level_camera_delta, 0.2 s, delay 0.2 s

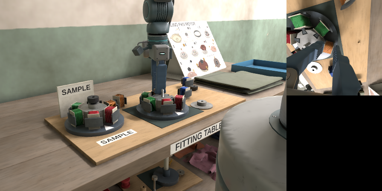R 44 228 790, 0 100 1, -18 -1 98, 30. Camera 292, 0 31 95, 100 1 0

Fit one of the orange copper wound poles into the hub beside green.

R500498500500500500515
